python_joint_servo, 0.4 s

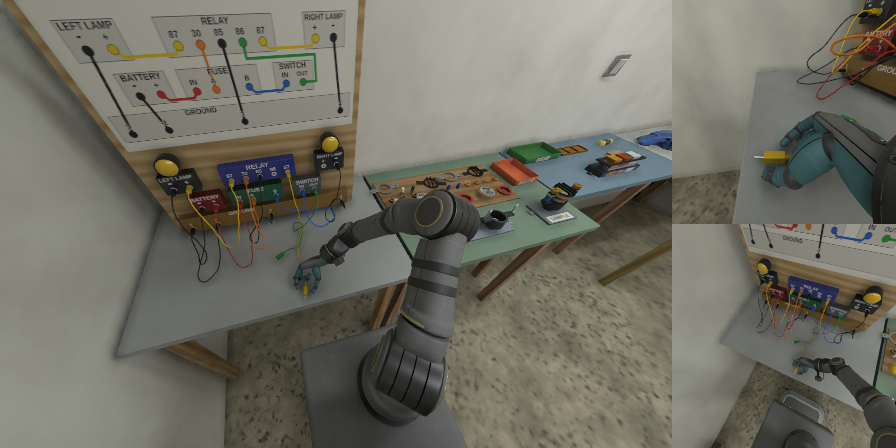R joints 41 50 43 114 27 47 -73, 354 146 11, -59 33 -74, 49 87 0, 23, tips 14 15 104, 13 64 105, 6 37 58. Torso joints 518. Base. Head -15 48. Camera 16 138 669, 65 -17 -74, -26 -97 0
arm.servo_j([0.713, 0.866, 0.750, 1.997, 0.469, 0.822, -1.266])
arm.gripper.move(0.023)
arm.move_thumb(0.014, 0.015, 0.104)
arm.move_index(0.013, 0.064, 0.105)
arm.move_middle(0.006, 0.037, 0.058)
torso.move(0.518)
base.move(0.000, 0.000, 0.000)
head.move(-0.260, 0.839)

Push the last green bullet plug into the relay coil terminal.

arm.gripper.move(0.020)
arm.move_thumb(0.013, 0.020, 0.104)
arm.move_index(0.013, 0.060, 0.105)
arm.move_middle(0.005, 0.036, 0.062)
head.move(-0.259, 0.839)
